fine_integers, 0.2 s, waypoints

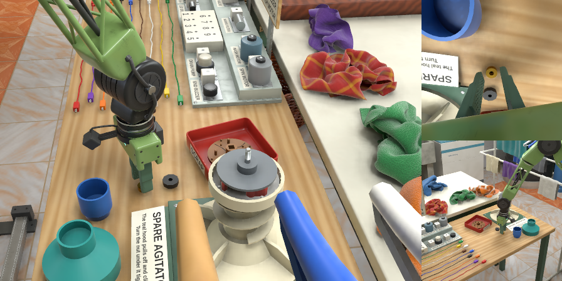R 779 105 13, 0 0 -100, 13 99 0, 32. Camera 480 -495 665, 47 61 -64, 79 -61 1
77861,10531,1329,2104,31339,-16,3212

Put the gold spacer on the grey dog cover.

77861,10527,314,2105,31346,11,3212
